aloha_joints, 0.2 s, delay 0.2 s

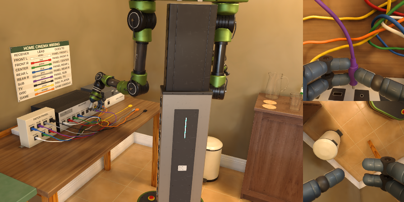R joints 16 -14 137 -22 -90 -137, 384 -331 241, 12 9 -99, -46 89 3, 23, tips 0 -20 129, 12 20 131, -12 19 130. L joints 43 -2 96 -35 -94 -80, 325 525 60, 14 3 -99, -80 60 -9, 4, tips 0 9 126, 12 -12 131, -12 -10 130. Torso joints 737. Base. Camera -1344 263 726, 94 -7 -33, -6 -100 3
[0.758, -0.032, 1.668, -0.615, -1.632, -1.397, 0.03, 0.000, 0.009, 0.126, 0.012, -0.012, 0.131, -0.012, -0.010, 0.130, 0.276, -0.244, 2.399, -0.383, -1.571, -2.388, 0.18, 0.000, -0.020, 0.129, 0.012, 0.020, 0.131, -0.012, 0.019, 0.130, 0.737, 0.000, 0.000, 0.000]

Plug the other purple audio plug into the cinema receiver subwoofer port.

[0.797, 0.025, 1.565, -0.617, -1.599, -1.365, 0.00, 0.000, -0.003, 0.120, 0.012, 0.002, 0.123, -0.012, 0.002, 0.123, 0.276, -0.245, 2.400, -0.384, -1.570, -2.388, 0.18, 0.000, -0.020, 0.129, 0.012, 0.020, 0.131, -0.012, 0.019, 0.130, 0.737, 0.000, 0.000, 0.000]
